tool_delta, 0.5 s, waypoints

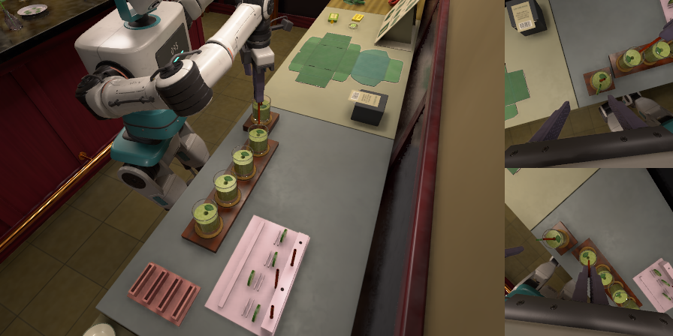R 6 512 712, 0 100 0, 29 0 -96, 6. L -1 536 937, 14 98 -10, -55 0 -84, 92. Camera 760, -2 77 64, 100 3 0

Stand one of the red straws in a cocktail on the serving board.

R497497548500500500501 L500500500
